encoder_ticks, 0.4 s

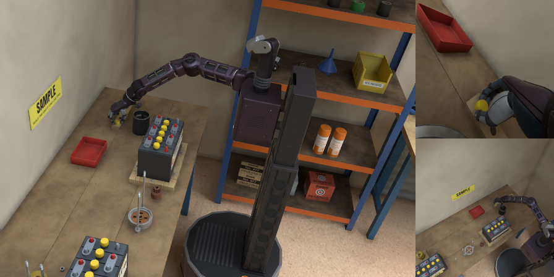R joints 91 24 -123 61 91 -27 25, 664 -116 811, 0 0 -100, 94 35 0, 18, tips 13 25 104, 20 55 105, 5 56 105, -8 34 54, -18 33 49. Torso joints 601. Base. Camera 133 1497 2011, 5 -80 -59, -98 -15 13
3083,2319,652,2742,3087,1739,2328,18,13,25,104,20,55,105,5,56,105,-8,34,54,-18,33,49,601,0,0,2048

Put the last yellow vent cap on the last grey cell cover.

3102,2326,658,2758,3088,1723,2330,3,13,32,102,20,50,104,5,50,103,-8,34,51,-18,33,46,601,0,0,2048
